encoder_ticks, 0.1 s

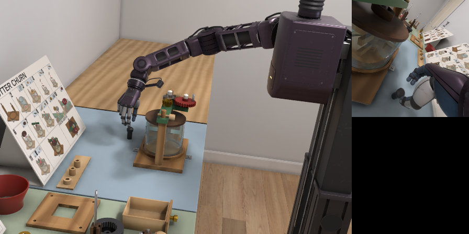R joints 68 39 -95 57 126 -49 -78, 555 -187 71, 0 0 -100, 27 96 0, 36, tips 13 15 104, 20 64 106, 5 63 105, -8 34 55, -18 32 50. Torso joints 809. Base. Camera 296 1268 710, 6 -92 -38, -99 -11 10
2823,2493,966,2696,3483,1489,1162,36,13,15,104,20,64,106,5,63,105,-8,34,55,-18,32,50,809,0,0,2048

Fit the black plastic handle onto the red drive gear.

2808,2476,974,2661,3486,1478,1138,36,13,15,104,20,64,105,5,64,105,-8,33,56,-18,33,50,809,0,0,2048
